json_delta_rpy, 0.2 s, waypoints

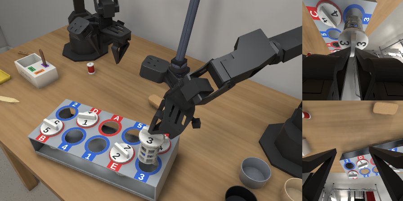R 266 -85 212, 3 -5 -100, -1 100 -5, 66. L 403 186 200, 29 -52 -80, 93 34 11, 7. Camera 707 420 623, -59 -46 -66, -62 79 0

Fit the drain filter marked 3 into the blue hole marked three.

{"right": {"position": {"x": 0.1, "y": 0.1, "z": -0.3}}, "left": {"position": {"x": 1.4, "y": 4.3, "z": -7.6}, "rotation": {"roll": -0.1, "pitch": 0.0, "yaw": 0.4}, "grip": 0.03}}
